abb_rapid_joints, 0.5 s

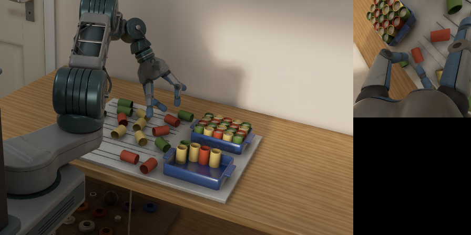R joints 16 -35 53 71 62 53 -120, 663 -106 74, -3 -57 -82, 5 82 -57, 32, tips 0 -26 157, 124 0 138, 0 25 157, -124 0 138. Torso joints 536. Base. Camera -736 -620 764, 85 29 -44, 37 -93 9
MoveAbsJ [16.1,-35.4,52.9,71.1,62.2,53.4,-119.8], vmax, fine, tool0;
g_MoveTo 32.1;
Set_thumb [0.0,-25.8,157.1];
Set_index [123.7,0.0,138.4];
Set_middle [0.0,25.3,157.2];
Set_ring [-124.0,0.0,138.2];
Set_torso [536.4];
Set_base [0.0,0.0,0.0];

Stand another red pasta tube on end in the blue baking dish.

MoveAbsJ [18.1,-37.4,54.8,72.7,58.2,51.7,-114.8], vmax, fine, tool0;
Set_index [123.6,0.0,138.9];
Set_middle [0.0,25.4,157.2];
Set_ring [-123.4,0.0,138.5];
